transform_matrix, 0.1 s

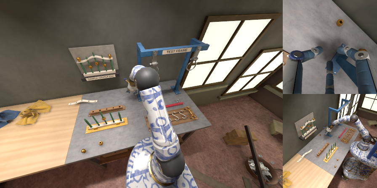R 664 60 95, 39 5 -92, 14 -99 1, 40, tips 0 -28 147, 24 14 146, -25 14 147. Base. Camera 18 132 728, 67 -17 -72, -24 -97 0
matrix: 0.909 0.135 0.393 0.664 0.127 -0.991 0.047 0.060 0.396 0.007 -0.918 0.095; gripper: 0.040; thumb: 0.000 -0.028 0.147; index: 0.024 0.014 0.146; middle: -0.025 0.014 0.147
base: 0.000 0.000 0.000

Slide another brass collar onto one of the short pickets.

matrix: 0.909 0.109 0.402 0.717 0.104 -0.994 0.035 0.069 0.403 0.010 -0.915 0.080
